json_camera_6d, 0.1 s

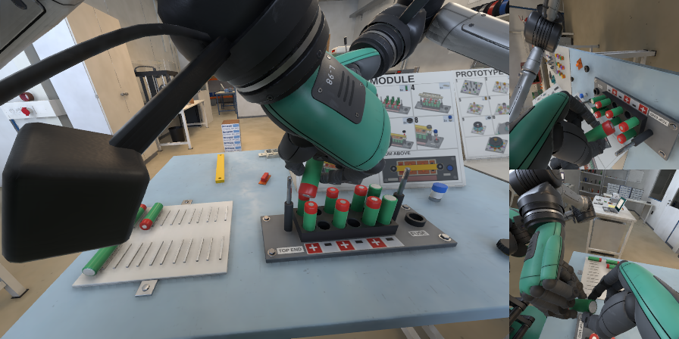R 77 -30 234, -15 99 -1, -98 -15 11, 9, tips 15 27 124, 16 57 125, 6 44 66, -10 41 58, -21 40 53. L 70 3 220, 5 32 94, -96 -25 14, 8, tips 14 -31 124, 16 -63 126, 7 -45 63, -10 -43 56, -22 -42 51. Base. Head 9 4. Camera 269, -6 -90 -43
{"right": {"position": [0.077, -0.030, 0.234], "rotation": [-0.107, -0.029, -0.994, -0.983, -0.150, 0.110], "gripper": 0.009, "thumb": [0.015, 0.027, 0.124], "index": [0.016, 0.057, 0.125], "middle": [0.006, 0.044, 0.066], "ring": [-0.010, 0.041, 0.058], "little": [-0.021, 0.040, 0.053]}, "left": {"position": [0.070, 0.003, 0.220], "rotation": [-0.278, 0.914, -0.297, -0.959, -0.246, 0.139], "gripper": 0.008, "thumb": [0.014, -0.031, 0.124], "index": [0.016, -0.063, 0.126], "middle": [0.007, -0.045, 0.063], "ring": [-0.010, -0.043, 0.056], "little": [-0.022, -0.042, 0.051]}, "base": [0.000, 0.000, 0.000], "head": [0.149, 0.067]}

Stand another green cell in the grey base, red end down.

{"right": {"position": [0.077, -0.030, 0.234], "rotation": [-0.107, -0.029, -0.994, -0.983, -0.149, 0.110], "gripper": 0.000, "thumb": [0.017, 0.043, 0.119], "index": [0.019, 0.040, 0.118], "middle": [0.006, 0.044, 0.063], "ring": [-0.010, 0.041, 0.057], "little": [-0.021, 0.040, 0.052]}, "left": {"position": [0.070, 0.003, 0.220], "rotation": [-0.277, 0.914, -0.297, -0.959, -0.245, 0.139], "gripper": 0.010, "thumb": [0.014, -0.030, 0.124], "index": [0.016, -0.063, 0.126], "middle": [0.007, -0.045, 0.062], "ring": [-0.010, -0.044, 0.055], "little": [-0.021, -0.041, 0.052]}, "base": [0.000, 0.000, 0.000], "head": [0.148, 0.069]}
